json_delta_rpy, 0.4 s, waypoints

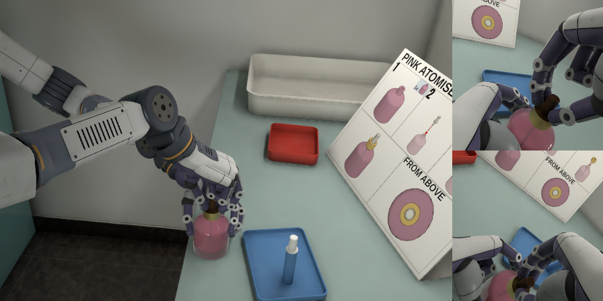R 665 15 904, 0 0 -100, 96 26 0, 12, tips 15 34 122, 23 60 124, 6 63 124, -10 41 57, -22 41 52. L 664 15 848, 12 -87 -47, -99 -13 0, 58, tips 15 -11 125, 24 -84 125, 6 -85 125, -10 -43 56, -22 -42 51. Camera 729 -658 1449, -6 84 -54, 100 9 4

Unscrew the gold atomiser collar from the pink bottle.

{"right": {"position": {"x": -0.7, "y": -1.2, "z": -12.7}, "rotation": {"roll": 0.0, "pitch": 0.1, "yaw": 6.6}, "grip": 0.30, "thumb": {"thumb_x": 0.3, "thumb_y": -11.3, "thumb_z": 2.1}, "index": {"index_x": 0.9, "index_y": 11.1, "index_z": 1.1}, "middle": {"middle_x": 1.0, "middle_y": 7.9, "middle_z": 1.0}, "ring": {"ring_x": 0.0, "ring_y": -1.0, "ring_z": 7.2}, "little": {"little_x": 0.9, "little_y": -2.0, "little_z": 6.1}}, "left": {"position": {"x": 1.5, "y": 0.2, "z": -0.8}, "rotation": {"roll": -0.1, "pitch": 0.2, "yaw": 0.1}, "grip": 0.45, "thumb": {"thumb_x": 2.0, "thumb_y": -24.1, "thumb_z": -4.0}, "index": {"index_x": -1.3, "index_y": 14.2, "index_z": -1.1}, "middle": {"middle_x": -0.9, "middle_y": 13.9, "middle_z": -3.0}, "ring": {"ring_x": -0.1, "ring_y": 0.2, "ring_z": -0.3}, "little": {"little_x": 0.7, "little_y": 0.9, "little_z": 0.4}}}
